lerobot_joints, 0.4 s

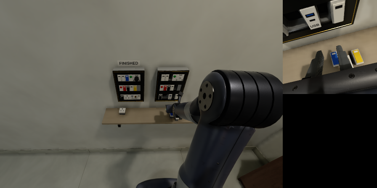R joints 8 23 114 -6 -4 -2, 542 -68 910, 73 -10 -67, -4 -99 10, 31. Torso joints 423. Base. Camera 26 152 1459, 77 -1 -64, -2 -100 0
{"j1.pos": 8.2, "j2.pos": 22.7, "j3.pos": 113.9, "j4.pos": -6.3, "j5.pos": -4.3, "j6.pos": -2.1, "grip.pos": 28, "t1.pos": 423.0, "forward.pos": 0.0, "left.pos": 0.0, "turn_left.pos": 0.0}

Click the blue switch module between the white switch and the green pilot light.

{"j1.pos": 8.9, "j2.pos": 25.0, "j3.pos": 107.0, "j4.pos": 4.8, "j5.pos": 10.8, "j6.pos": -13.2, "grip.pos": 28, "t1.pos": 423.0, "forward.pos": 0.2, "left.pos": 0.0, "turn_left.pos": 0.0}
